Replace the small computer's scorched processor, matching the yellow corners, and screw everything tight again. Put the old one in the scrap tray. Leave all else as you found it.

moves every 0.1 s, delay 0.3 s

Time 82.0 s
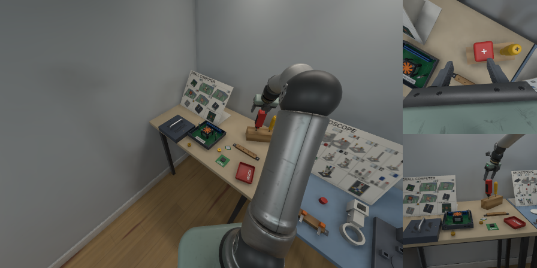C546 R584623417505591541599501486066e553536314 E495546

hold
hold
hold
R501509503500501500500
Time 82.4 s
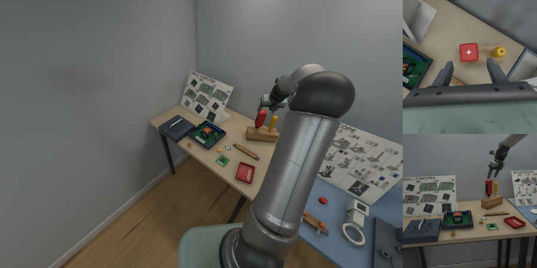C546 R590621416505591542599500488066e556536313 E495546

R501519506
R501529511500501500500
R501534515
R502533515
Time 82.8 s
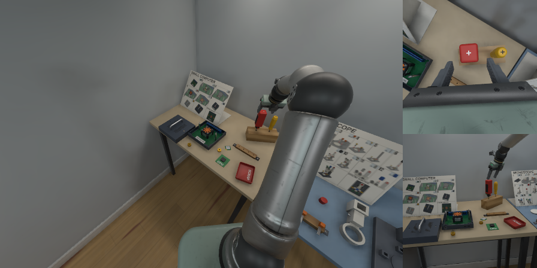C546 R591624417505591542599500488066e556537314 E495546

R502528513
R501520509
R500514506
R500506503
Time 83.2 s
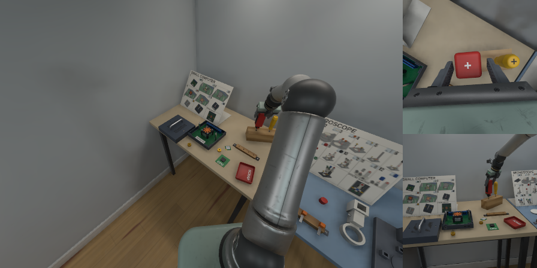C546 R591638423505591542599500487066e559544322 E495546

R500502501
hold
hold
R500500500500500500460
